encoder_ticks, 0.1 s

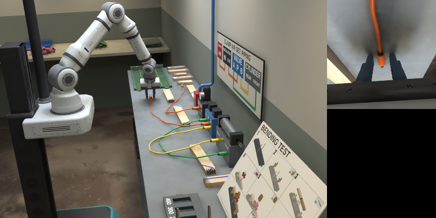R joints -33 43 109 54 23 -105, 486 366 19, 1 39 -92, -100 2 0, 30. Torso joints 560. Base. Camera 380 -1756 755, 8 93 -36, 99 -10 -4
1668,2541,3288,2663,2313,851,30,560,0,0,2048

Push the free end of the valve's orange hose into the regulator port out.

1668,2548,3287,2676,2309,837,30,560,0,0,2048
